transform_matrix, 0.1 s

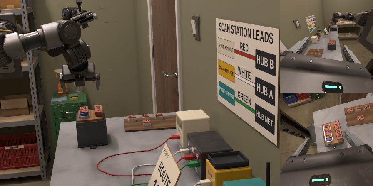R 322 -479 230, 14 69 -71, 98 -19 0, 110. L 465 94 432, -7 -99 -9, -95 9 -30, 110. Base. Camera 72 -1983 559, 29 93 -23, 95 -31 -6
right matrix: 0.131 0.982 0.138 0.322 0.695 -0.190 0.694 -0.479 0.707 0.005 -0.707 0.230; gripper: 0.110
left matrix: -0.310 -0.948 -0.071 0.465 -0.060 0.094 -0.994 0.094 0.949 -0.303 -0.086 0.432; gripper: 0.110
base: 0.000 0.000 0.000

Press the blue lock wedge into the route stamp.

done
